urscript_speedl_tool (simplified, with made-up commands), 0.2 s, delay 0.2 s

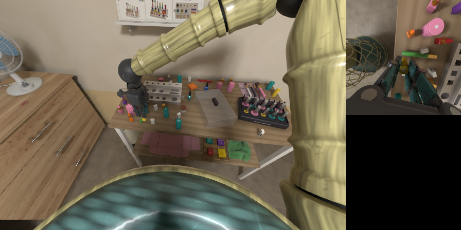R -155 481 417, -1 100 1, 29 -1 96, 20. Camera 582, 0 77 64, 100 0 0

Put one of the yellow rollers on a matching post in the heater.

speedl(in_tool([-0.182, 0.074, -0.115, 0.00, 0.00, 0.00]), a=5)
rq_move(228)
